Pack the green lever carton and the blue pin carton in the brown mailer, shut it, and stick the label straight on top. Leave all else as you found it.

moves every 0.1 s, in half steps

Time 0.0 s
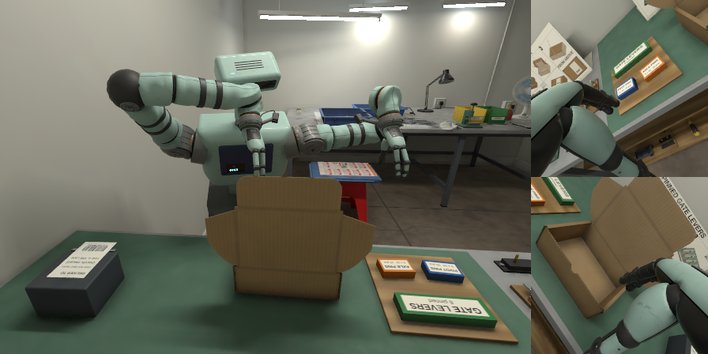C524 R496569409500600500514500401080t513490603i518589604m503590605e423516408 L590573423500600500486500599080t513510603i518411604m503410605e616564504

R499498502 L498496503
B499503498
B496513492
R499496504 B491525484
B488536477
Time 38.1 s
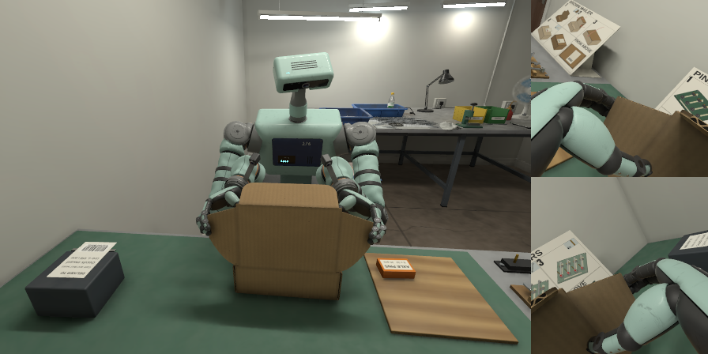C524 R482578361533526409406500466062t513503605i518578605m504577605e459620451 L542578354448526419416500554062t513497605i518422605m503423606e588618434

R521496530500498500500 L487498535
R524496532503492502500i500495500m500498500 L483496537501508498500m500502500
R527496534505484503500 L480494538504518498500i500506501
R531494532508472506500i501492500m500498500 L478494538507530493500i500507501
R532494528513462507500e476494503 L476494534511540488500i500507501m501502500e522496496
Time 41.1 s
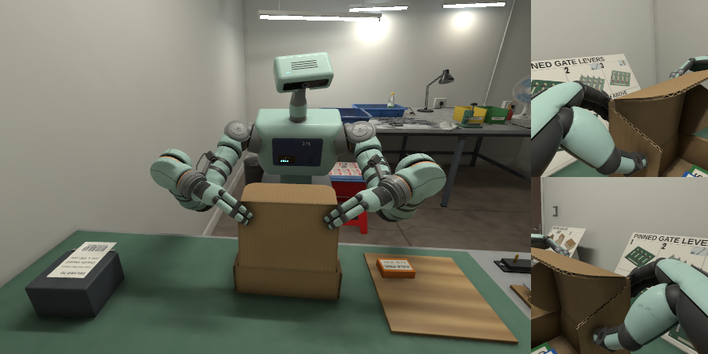C524 R490575364577564493524461411043t512511604i518568605m504567605e448603442 L535575359424564510543539581045t512490604i518432606m504433605e597604424

R503522537480500503500e510550527 L505522538480500503500i500501500e495550531
R502524538479498502500i500499500 L506526539479502502500
R503526537479498502500 L506526536477502501500t501495500i500503500m500501500
R502522531482500502500t501500501i500498500 L506522529482500502500t501489499i500507499m500503499
R501516523487500501500 L505516521489500502500t501484498i500511499m500505499
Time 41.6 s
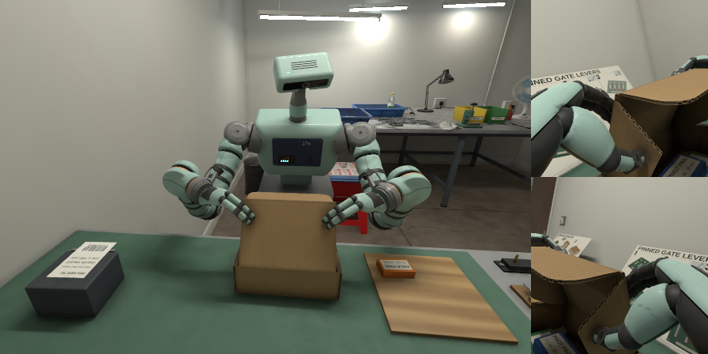C524 R491582372575563481525446420043t512511605i518568605m504567605e450617451 L536582367422563498542555572039t512485604i518433605m504434605e597618434

R501508513493498500500 L502506511494502501500t501488499i500509499m500503500
Lt501494499m500504500
R502496501500500500500t502501500 Lt501499500
Lt500501500i499505499
Rt502502499 Lt500502501i499504500
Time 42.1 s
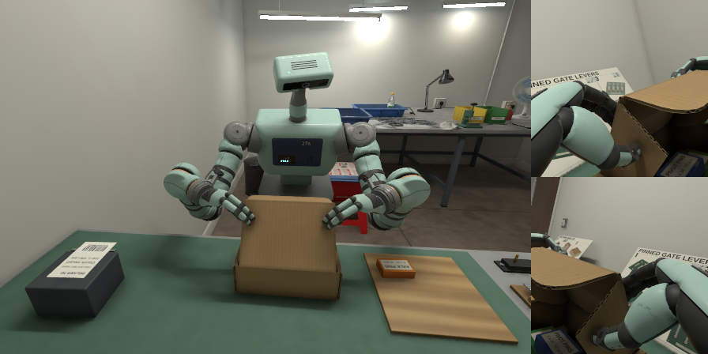C524 R490583373575563480525444421044t512510605i518567605m504567605e451619453 L536583368422563497543556571030t512480604i518436605m504438605e597619435

Li500503500m500500501
Ri500501500 Lt501502501i500502500
R503496502 Lt501502500
hold
R503496502t501502500 Li500502500
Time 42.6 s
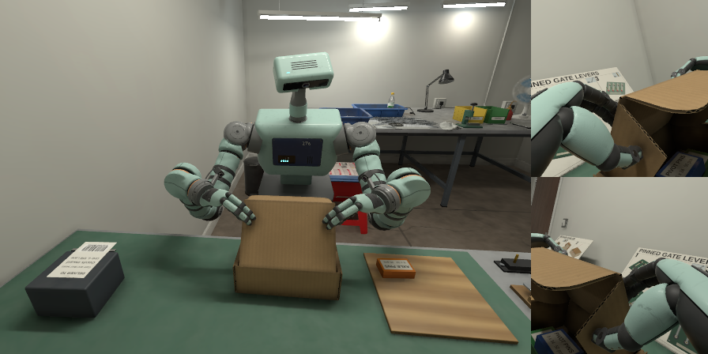C524 R491583373575563480526444421043t513511604i518567605m504567605e451619453 L536583368422563497543556571033t512482604i518435605m504437606e597619435

hold
Lt501501501
hold
R501502506497500500500 L501502506497500500500t501500500i500501500
R499510512492500501500 L503510512492500501500t500499499i500501500
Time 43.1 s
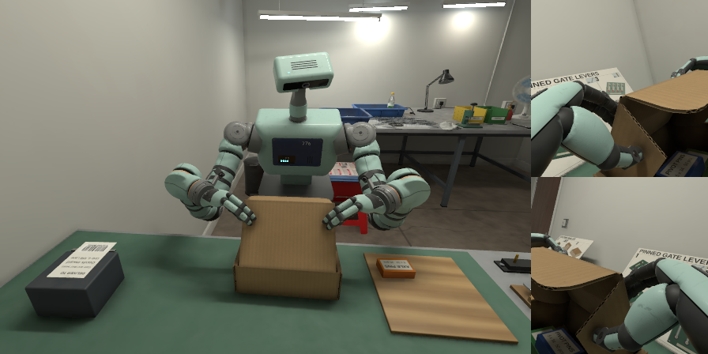C524 R491584374575563479526443422043t513512604i518568605m504567605e451619453 L537583368422563496543557570034t512483604i518435606m504437606e597619435

R498516516487500501500t501502500 L509510519489500502500t500501499i500499500m500499500
R499520519484500501500i500499500 L514500525489500502500t500502500i500498500m500498500
R501516516489500502500 L516474533497500500500t501501500i500500499m500500499
R500506510494500501500 L513442544514500498500t501501500i500499500m500499500e526478481
Rt501500501i500497500 L490436545523500499500t501507500i500494500m500493500
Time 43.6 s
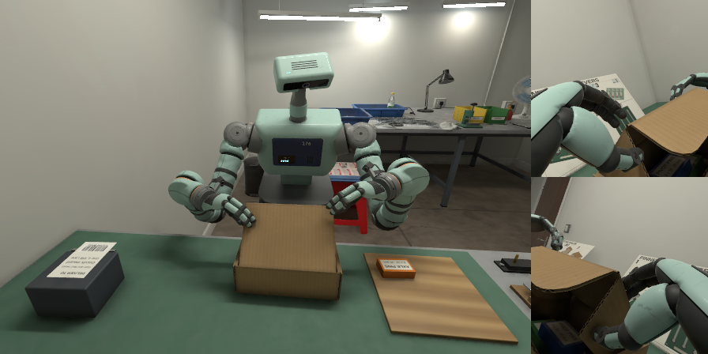C524 R490588376574561473526436428043t513513604i518569605m504568605e453625458 L540577377422563497542556571038t512485604i518433605m504435606e601621437

R500500503 L453458538521500498500t500510500i500493500m500491500
L433484525517502497500
Rt501500500i500496499m500498500 L430508511510502500500m500497500
L447528499504500501500t501502501e455516507
Ri499496499 L471540489e466522517
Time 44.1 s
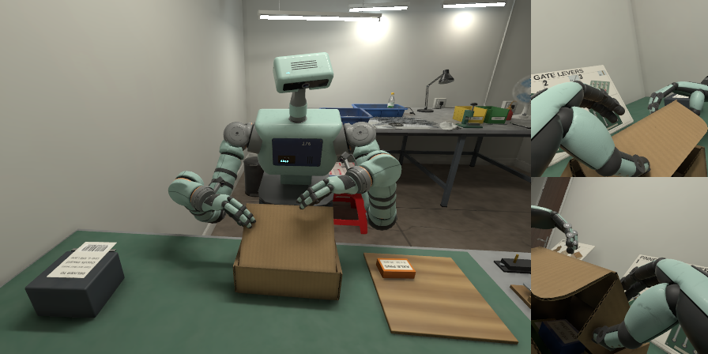C524 R490588376575561473526436428043t513512605i518567605m504567605e453625458 L524579380423564504543547577055t513495604i518427605m504427606e595618434

Rt501500500i499496500 L490542483
L497536480497500500500t499500500
L499532484
Rt501500499m500501500 L500528490503500500500
Ri500498500 L501524496508500499500t497499499
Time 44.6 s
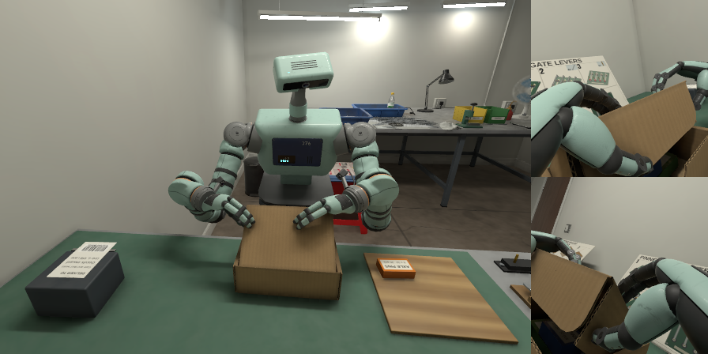C524 R490588377574561473526436428042t513511604i517564605m504567605e453625459 L523588376423564505543546577057t515496605i518427605m504425606e592622438

R502496501i500501500 L500524500514500498500t498496500i499503500m500502500
Ri500502500 L502522504521500498500t499498500i500502500m500502500
Rt501502500i500503500 L503520507528500495500t501500500i500499500m499503500
L502520514528500495500t501501500m499503500e505498496
Rt502504500 L503516524522500496500t500501500i500498500m498503500e504506505
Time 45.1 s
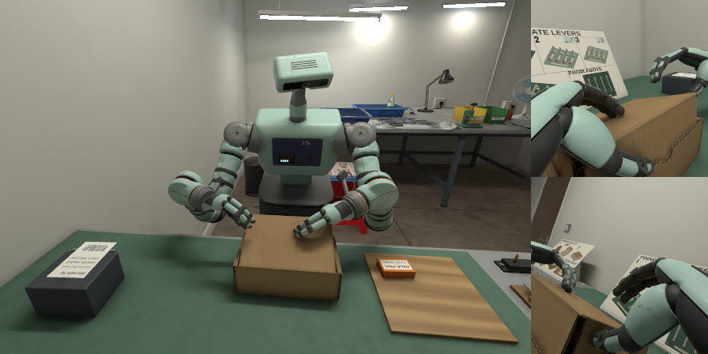C524 R490588376574561473526436428046t512509604i517567605m504567605e453625458 L524593379424563517544529585061t515497604i518426605m505420605e594622438

L503514530514500498500
L502516528508502499500i500499500
Rt503505500 L502520521m499507501
Rt500501500 L502520511t500499500m499507501
Rt499499500 L501516506
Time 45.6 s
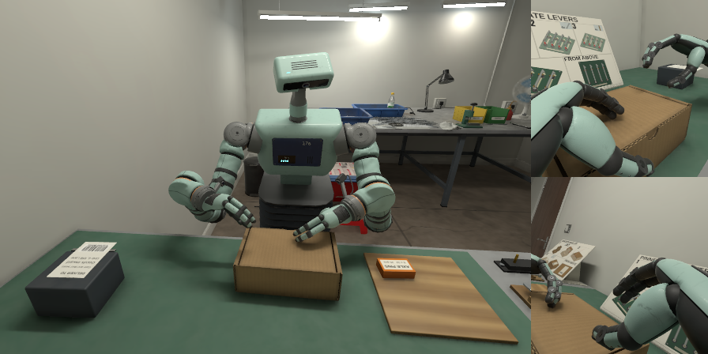C524 R491588376574561473526436428041t514513604i517567605m504567605e453625458 L524598383425562520544525586061t515497604i518425605m504422606e596626442

Lm499506500
hold
Lm498506500
hold
Lm498507500
hold
Lm498507500
Lm498508500
hold
R499498502
hold
Lm497509500
hold
R499496502t500503500i500498500m500497500 L500500503
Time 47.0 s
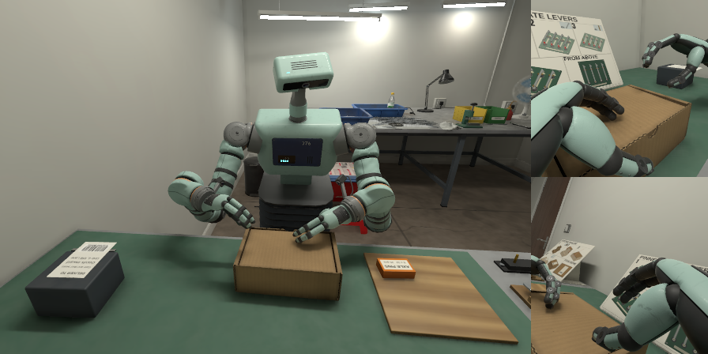C524 R490588376575561473526436428042t513512604i517567605m504567605e453625459 L524598383424562520544526586060t515496604i518425605m504422606e596626442

R489490505t500505500i500492500m500495500 L504490501m498509499
R476484510503502500500i500495500m500495500e487494498 L510478497501502498500m498510499
R452480515504506501500t499504500i500496500m500495500e473490503 L517458490495506497500
R429476520502512504500t499503500i500496500m500495500e457488511 L523444482487510493500t498496500i500503500m501504500
R410482522496520509500t500503500m500496500e455494522 L517450476473518490500t498494500i500505500m502505500
